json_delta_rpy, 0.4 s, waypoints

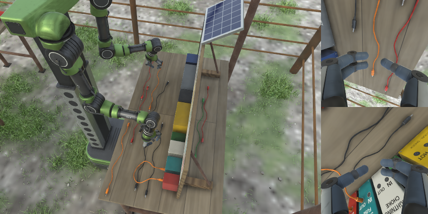R 462 -270 941, 21 18 -96, 58 77 26, 24, tips 0 -21 130, 12 20 131, -12 20 131. L 350 356 935, 27 1 -96, -96 2 -27, 24, tips 0 21 129, 12 -20 131, -12 -20 130. Base. Camera 612 -872 2248, -10 55 -83, 98 18 0

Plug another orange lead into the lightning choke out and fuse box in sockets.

{"right": {"position": {"x": -44.1, "y": 155.5, "z": 2.0}, "rotation": {"roll": 6.0, "pitch": -1.2, "yaw": -27.4}, "thumb": {"thumb_x": 0.0, "thumb_y": -0.4, "thumb_z": 0.2}, "index": {"index_x": 0.0, "index_y": 0.1, "index_z": 0.1}, "middle": {"middle_x": 0.0, "middle_y": -0.3, "middle_z": -0.1}}, "left": {"position": {"x": 11.3, "y": 61.8, "z": -14.3}, "rotation": {"roll": -0.4, "pitch": 6.1, "yaw": -0.1}, "thumb": {"thumb_x": 0.0, "thumb_y": 0.1, "thumb_z": -0.1}, "index": {"index_x": 0.0, "index_y": 0.2, "index_z": -0.1}, "middle": {"middle_x": 0.0, "middle_y": 0.1, "middle_z": 0.1}}, "base": {"forward": 0.1, "left": 0.0, "turn_left": 0.0}}
